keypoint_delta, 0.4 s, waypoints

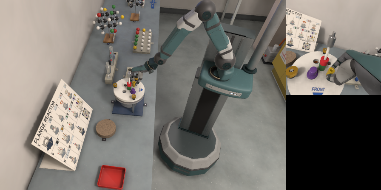R -2 996 994, -20 93 -30, -89 -4 46, 7, tips 16 31 124, 16 61 125, 7 45 63. Base. Camera 1173, 4 74 67, 100 -5 0

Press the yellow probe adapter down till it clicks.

R500496501493500501507500495t500511497i501490497m500500500 B500500500
